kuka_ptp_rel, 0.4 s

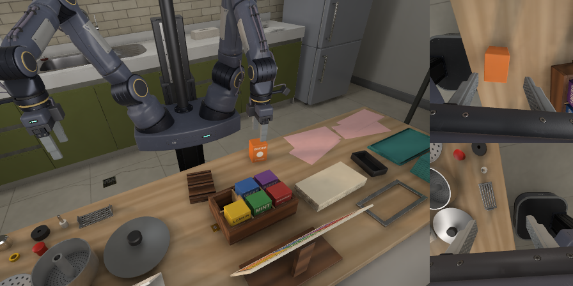R joints 37 4 21 99 -22 72 -105, 375 -382 252, 0 0 -100, -100 -8 0, 76. L joints -54 20 -60 126 -3 41 84, 339 224 131, 1 0 -100, 100 -7 1, 70. Torso joints 476. Base. Camera 983 -80 599, -79 17 -58, 26 96 -7

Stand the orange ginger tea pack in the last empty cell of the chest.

L: PTP_REL {A1 -1.17, A2 -1.32, A3 -1.15, A4 1.54, A5 -1.48, A6 -0.65, A7 0.52}
